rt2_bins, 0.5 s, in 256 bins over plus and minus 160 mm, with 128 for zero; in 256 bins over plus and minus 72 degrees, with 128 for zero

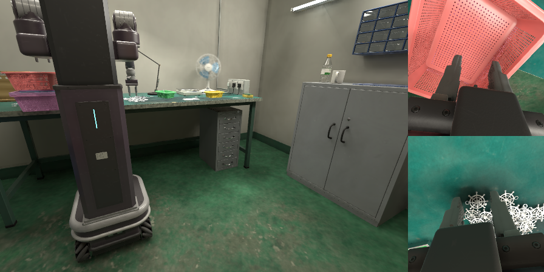R 601 -252 777, 0 0 -100, -14 -99 1, 42. L 326 244 1014, -1 0 -100, 20 -98 0, 42. Base. Camera -1108 -65 963, 84 -43 -32, -45 -89 2

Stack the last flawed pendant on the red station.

0 128 128 119 128 128 128 142 128 128 128 128 128 128 141 128 128 128
